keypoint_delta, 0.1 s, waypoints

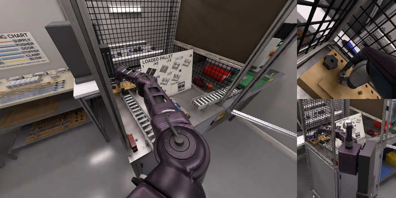R -241 464 655, -5 100 7, -54 -8 84, 8, tips 12 23 105, 13 51 106, 6 37 57, -8 33 52, -17 33 47. Base. Head -60 43. Camera 516, 0 68 73, 100 0 0

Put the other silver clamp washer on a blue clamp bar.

R507468495495500507503501493t500508498i501491498m500500498r500500499l500500499 B501500500 E502500
